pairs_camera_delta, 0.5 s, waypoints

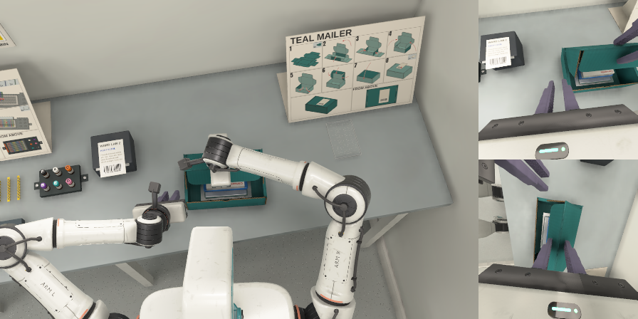R -52 27 1340, -2 17 99, -7 -98 17, 32. L -192 103 1370, 6 -23 97, 99 -11 -9, 20. Base. Camera 1427, 0 -38 -93

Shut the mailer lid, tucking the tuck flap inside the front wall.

R: position x=+4 y=+44 z=+32 rotation rx=+23.1 ry=-1.0 rz=+0.9 grip=-4 | L: position x=-78 y=-17 z=-2 rotation rx=+2.1 ry=-13.3 rz=+30.7 grip=+6 | base forward=+0 left=+0 turn_left=+0.0
